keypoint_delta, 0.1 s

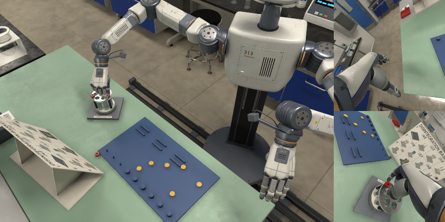R -332 883 922, -1 100 -1, -12 -1 -99, 12, tips 14 28 124, 17 65 126, 7 45 70, -10 41 62, -22 41 56. L 265 778 407, 0 100 0, 36 0 93, 96, tips 15 12 123, 21 -106 124, 4 -106 125, -13 -107 122, -28 -104 102. Base. Camera 1008, -4 74 67, 100 6 0

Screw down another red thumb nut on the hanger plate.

R500500500498500493500500507t487506500i512495500m500500500l500500500 L500500500 B500500500
